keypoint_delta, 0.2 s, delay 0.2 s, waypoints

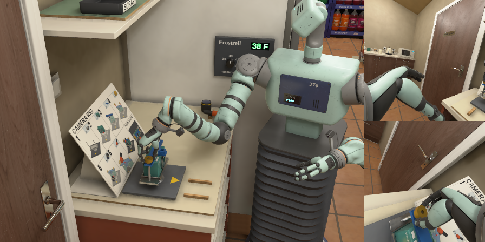R -123 792 1186, 0 100 0, -94 0 -33, 14, tips 9 21 105, 15 57 105, 5 38 60. L 368 769 1078, -87 45 19, 33 25 91, 81, tips 13 10 103, 18 -89 104, 3 -89 105. Base. Camera 952, 0 48 88, 100 1 0

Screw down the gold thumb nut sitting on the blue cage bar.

R500499500505500502494500499t504496500i496506500m500500499 L500500500500500500500500500 B500500500
